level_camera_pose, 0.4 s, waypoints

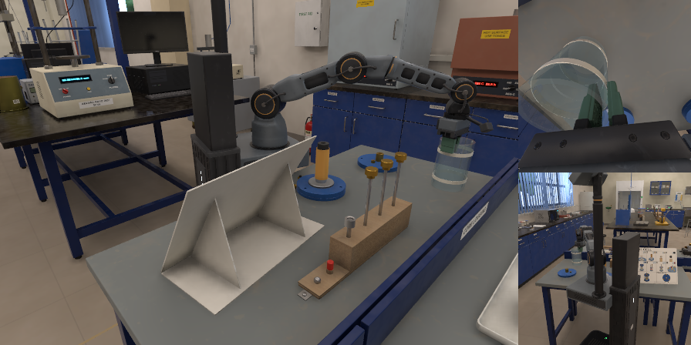R 620 361 1012, 0 100 0, -82 0 -58, 12. Base. Camera 1334, -1 39 92, 100 3 0
R655590503500600500418500442012 B500500500

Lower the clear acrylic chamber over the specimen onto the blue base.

R655586503500600500418500442000
